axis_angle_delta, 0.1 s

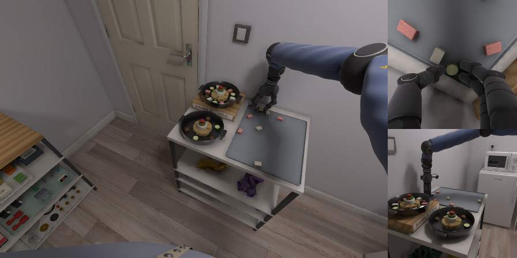R 1028 -108 30, 1 0 -100, -35 94 0, 32, tips 0 -28 176, 15 27 178, -15 27 178. Camera 134 22 740, 63 22 -75, 32 -95 0

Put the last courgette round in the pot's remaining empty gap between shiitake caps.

position: 0.0 0.0 -0.1; gripper: 2.6; thumb: 0.0 0.4 0.0; index: 0.0 -0.5 0.0; middle: 0.0 -0.4 0.0
